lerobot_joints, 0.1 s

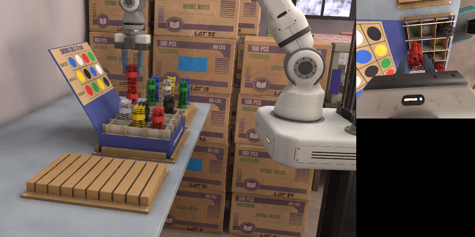R joints 13 27 97 0 56 87, 591 -122 228, 0 0 -100, -98 18 0, 38. Torso joints 544. Base. Camera 458 1178 447, -2 -96 -28, -100 1 4
{"j1.pos": 12.9, "j2.pos": 27.3, "j3.pos": 96.5, "j4.pos": -0.2, "j5.pos": 56.3, "j6.pos": 87.5, "grip.pos": 35, "t1.pos": 543.6, "forward.pos": 0.0, "left.pos": 0.0, "turn_left.pos": 0.0}

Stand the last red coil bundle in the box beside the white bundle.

{"j1.pos": 12.2, "j2.pos": 27.2, "j3.pos": 96.6, "j4.pos": 0.0, "j5.pos": 56.2, "j6.pos": 88.1, "grip.pos": 33, "t1.pos": 543.6, "forward.pos": -0.1, "left.pos": 0.0, "turn_left.pos": 0.0}
